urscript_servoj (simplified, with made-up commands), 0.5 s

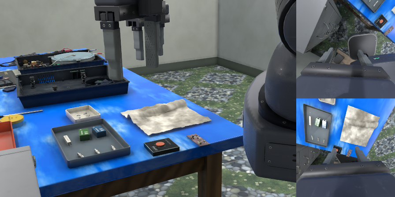R joints -28 34 -16 103 -14 49 44, 448 -121 213, 0 0 -100, -36 -93 0, 61. L joints 9 1 13 126 -25 56 6, 316 239 266, 0 1 -100, -22 -97 -1, 80. Torso joints 415. Camera 70 741 389, 39 -87 -30, -92 -40 -5
right: servoj([-0.4827, 0.5954, -0.2851, 1.7989, -0.2360, 0.8627, 0.7651])
right: rq_move(115)
left: servoj([0.1558, 0.0231, 0.2200, 2.2047, -0.4385, 0.9832, 0.0981])
left: rq_move(70)
set_torso([0.415])

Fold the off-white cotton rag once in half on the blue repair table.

right: servoj([-0.2328, 0.6224, -0.3709, 1.8422, -0.2051, 0.6971, 0.6920])
right: rq_move(156)
left: servoj([-0.1113, 0.3234, 0.3555, 2.2136, -0.5653, 0.8721, 0.5121])
left: rq_move(95)
